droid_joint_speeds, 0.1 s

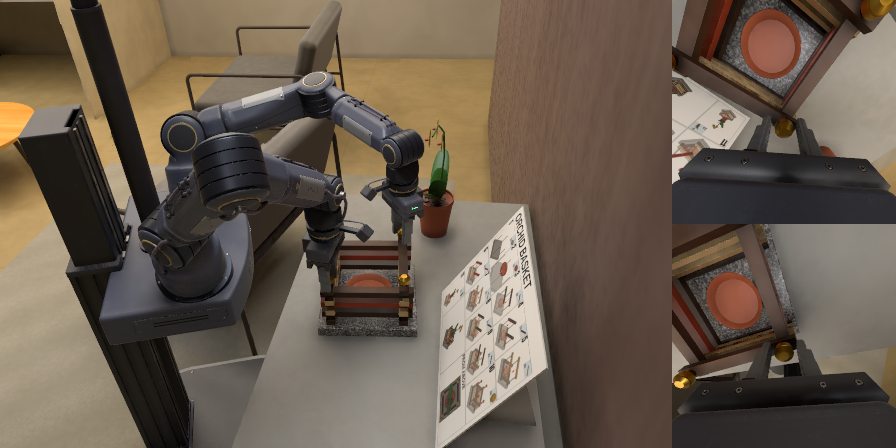R joints 41 32 52 129 -61 53 83, 340 -203 145, 0 0 -100, -45 -89 0, 36. L joints -5 80 61 64 -77 87 -102, 530 -87 147, 0 0 -100, -24 97 0, 36. Torso joints 572. Base. Camera 255 -1082 937, 10 80 -59, 98 -17 -6

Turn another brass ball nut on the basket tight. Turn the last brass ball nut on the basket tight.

[0.00, -0.01, 0.00, 0.01, 0.00, 0.00, 0.01, 0.67, -0.01, -0.01, 0.01, 0.00, 0.00, 0.01, 0.00, 0.67, 0.000, 0.000, 0.000, 0.00]
